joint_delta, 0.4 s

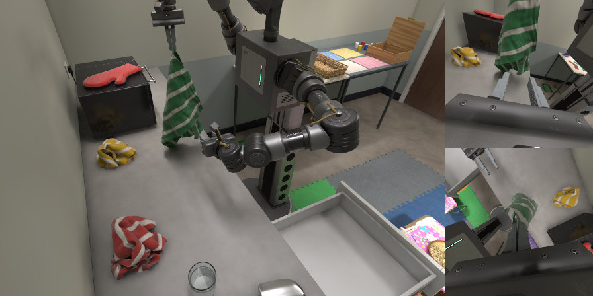R joints 149 -16 -134 53 -64 84 90, 509 39 1422, 0 18 -98, 95 -30 -5, 2. L joints 108 71 -123 105 -8 55 -111, 478 282 1163, 0 -96 -26, -100 0 0, 40. Torso joints 808. Camera 766 1016 1739, -33 -70 -63, -90 43 0

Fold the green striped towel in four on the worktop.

R497498498494483502549498 L500500500500500499499500
